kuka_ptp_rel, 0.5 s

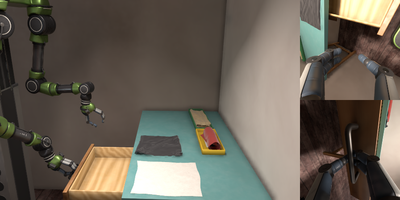R joints -57 -22 73 -28 -42 76, 320 -107 718, 88 0 -47, 47 0 88, 0, tips 0 -3 143, 12 2 145, -12 2 144. L joints -9 -20 115 3 -102 20, 390 189 891, 52 9 -85, -84 -14 -53, 40, tips 0 29 146, 12 -28 146, -12 -28 146. Torso joints 750. Base. Camera 797 -1313 1491, -5 96 -28, 100 5 -1

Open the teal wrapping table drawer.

R: PTP_REL {A1 -4.83, A2 -0.77, A3 0.41, A4 -0.69, A5 -1.45, A6 5.10}
L: GRIP(40.5)
